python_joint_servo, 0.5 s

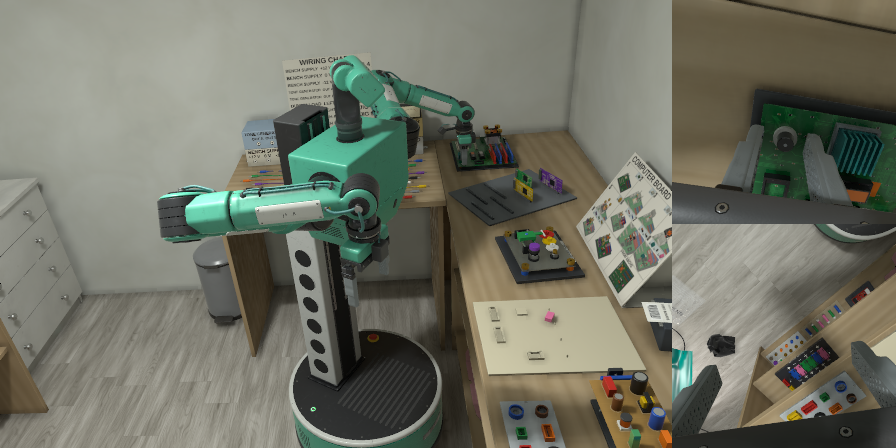R joints 14 115 5 119 121 -95 28, 382 -454 359, 0 0 -100, 0 100 0, 110. L joints 78 134 -106 96 96 -64 -10, 53 784 42, 0 1 -100, -51 86 0, 35. Torso joints 596. Base. Camera 932 -1242 1085, -53 68 -51, 82 56 -11
right.servo_j([0.242, 2.010, 0.088, 2.072, 2.113, -1.650, 0.489])
right.gripper.move(0.110)
left.servo_j([1.355, 2.341, -1.850, 1.682, 1.682, -1.117, -0.175])
left.gripper.move(0.035)
torso.move(0.596)
base.move(0.000, 0.000, 0.000)

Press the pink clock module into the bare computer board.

right.servo_j([0.242, 2.008, 0.086, 2.074, 2.110, -1.648, 0.490])
left.servo_j([1.299, 2.385, -1.704, 1.826, 1.686, -1.208, -0.027])
torso.move(0.598)
